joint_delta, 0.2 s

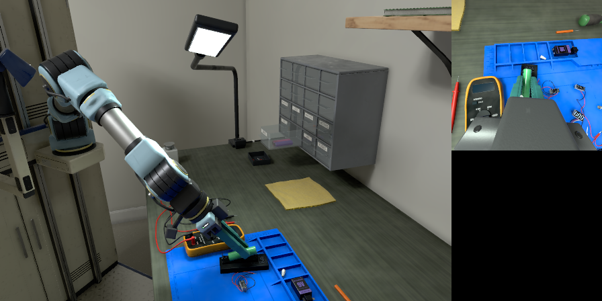R joints 122 56 23 77 27 29 -79, 36 -868 46, 35 -53 -77, -83 -56 1, 17. Torso joints 587. Camera -512 -1164 541, 79 48 -37, 50 -86 -4

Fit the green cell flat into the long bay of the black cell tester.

R472492451497524522497483 T499
